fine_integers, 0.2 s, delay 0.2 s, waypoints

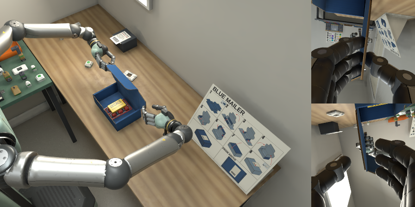R 670 -210 166, -1 95 -30, -99 2 10, 34, tips 0 -26 145, 23 25 147, 0 25 147, -23 25 147. L 676 143 169, -2 -95 -31, 100 -1 -5, 0, tips 0 9 144, 23 -5 146, 0 -5 146, -23 -6 147. Base. Camera 235 -805 1200, 37 47 -80, 79 -62 0
67020,-20957,16635,-13750,15127,11276,3356,0,-2649,14481,2303,2494,14658,0,2477,14656,-2303,2504,14661,67551,14315,16866,14271,14683,-10912,0,0,893,14404,2303,-466,14647,0,-531,14627,-2303,-574,14674,0,0,0

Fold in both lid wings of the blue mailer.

67162,-15931,16491,-14075,14863,10879,3213,0,-2549,14481,2303,2294,14658,0,2278,14656,-2303,2305,14660,67530,14353,16873,14237,14713,-10886,0,0,-2048,12424,2303,1173,13822,0,1119,13742,-2303,1461,13590,1,8,-1
